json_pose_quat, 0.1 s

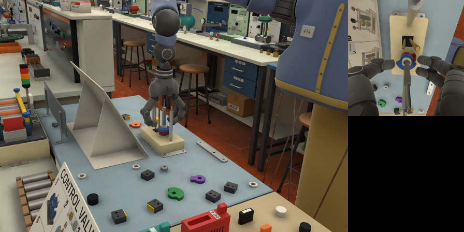R 668 -202 86, -1 0 -100, -100 1 1, 49, tips 0 -37 159, 15 35 160, -15 35 160. Base. Camera 1208 801 567, -47 -80 -37, -87 49 3
{"arm": {"position": [0.668, -0.202, 0.086], "rotation": [0.002, 0.705, -0.709, -0.002], "gripper": 0.049, "thumb": [0.000, -0.037, 0.159], "index": [0.015, 0.035, 0.160], "middle": [-0.015, 0.035, 0.160]}, "base": [0.000, 0.000, 0.000]}

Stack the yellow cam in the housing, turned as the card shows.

{"arm": {"position": [0.668, -0.202, 0.117], "gripper": 0.048, "thumb": [0.000, -0.036, 0.158], "middle": [-0.015, 0.035, 0.161]}}
